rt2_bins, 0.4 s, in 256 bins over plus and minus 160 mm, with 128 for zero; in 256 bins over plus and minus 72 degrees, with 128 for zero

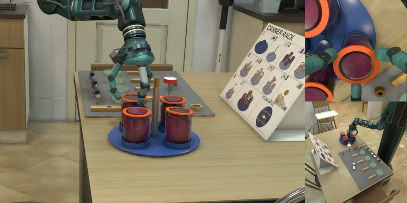R 277 -348 106, 0 -1 -100, -8 100 -1, 66, tips 0 -40 152, 36 21 152, -36 21 152. Base. Camera -175 -1592 509, 36 88 -30, 93 -36 5

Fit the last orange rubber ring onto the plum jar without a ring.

0 128 128 125 128 128 128 167 128 124 129 135 131 130 121 131 130 128 128 128
